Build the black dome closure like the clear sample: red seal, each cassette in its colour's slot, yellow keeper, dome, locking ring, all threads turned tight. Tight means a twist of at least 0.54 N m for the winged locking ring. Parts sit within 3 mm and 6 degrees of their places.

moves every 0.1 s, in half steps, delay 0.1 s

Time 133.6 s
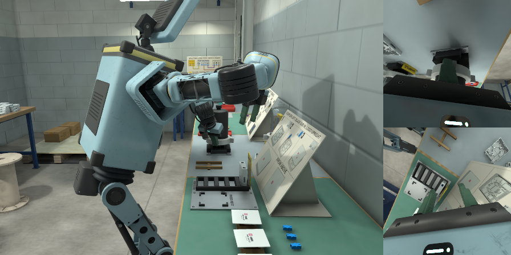C513 R550560530482597519572500569056e530515449 L524606603530586542418500557000e489534651

L444500544501560502500e449482589
L454500557500558500500e433482597
L463500564500558500500
L479500571501558502500
L490500573501556502500
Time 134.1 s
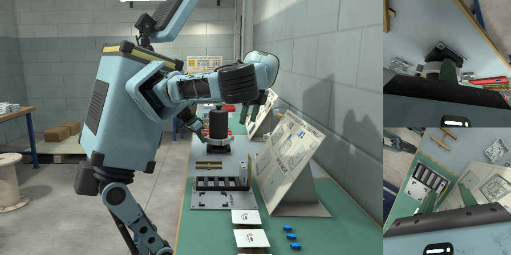C513 R550560530482597519572500569056e530515449 L510606616548586519461501592000e474527675

L506500569502552499500e399478577
L515500561502548499500e406496561
L522500551503538501500e428502541
L524500540503530501500e452502525
L526500533502524499500e465504516
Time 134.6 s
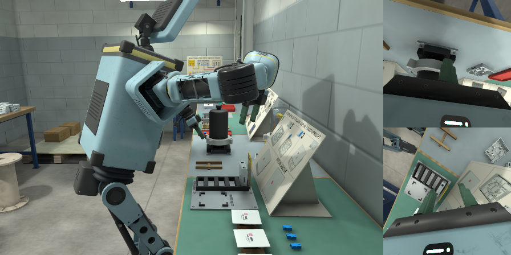C513 R550560530482597519572500569056e530515449 L511606632551586495508501600000e450522694

L527500530502520499500e475504512
L526500526502516499500e489496504
L523500521502512499500e498492501
L525500520502508499500e500494500
L524500518502506499500
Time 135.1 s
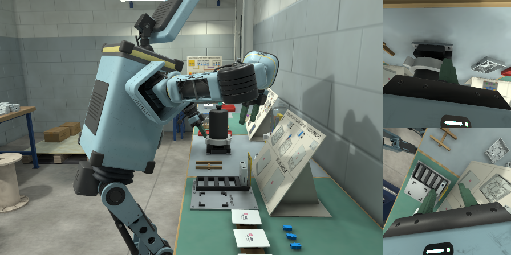C513 R550560530482597519572500569056e530515449 L515606637549586485528501596000e444521696

L521500515
L518500512503500497500
L515500511
hold
L513500510502496499500
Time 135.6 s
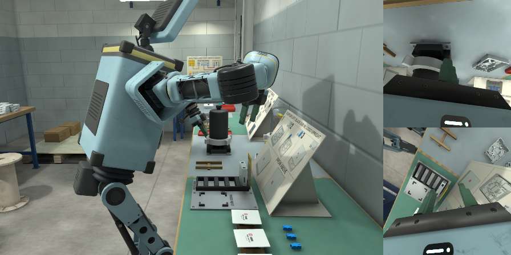C513 R550560530482597519572500569056e530515449 L516606638548586482533501594000e444520696

L506498504502490499500
L496494501501482497500
L481480501501476497500
L467464502502476499540
L457444504500480500540
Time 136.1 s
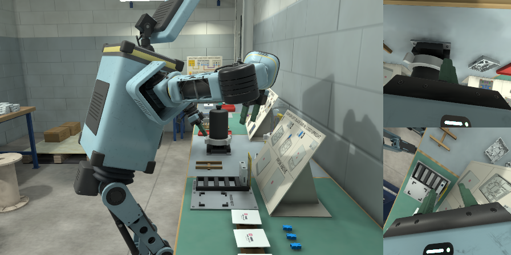C513 R550560530482597519572500569056e530515449 L513603638550586489521501598000e442522697

L456432509500484500540
L467442509500490500540
L481462506500494500531
L493482503
hold
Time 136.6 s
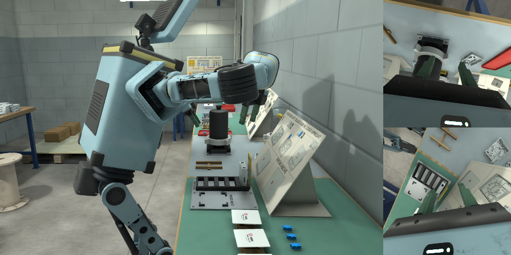C513 R550560530482597519572500569056e530515449 L504589639551586494511500599060e432516700

hold
hold
hold
hold
hold
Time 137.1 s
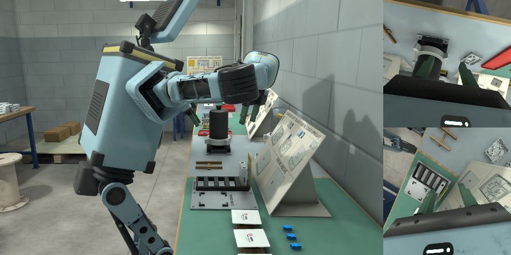C513 R550560530482597519572500569056e530515449 L504589639551586494511500599060e431516700

hold
hold
hold
hold
hold
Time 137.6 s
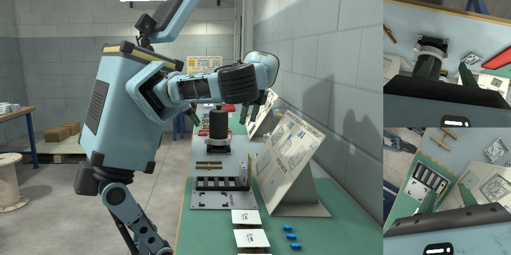C513 R550560530482597519572500569056e530515449 L504589639551586494511500599060e431516700

done
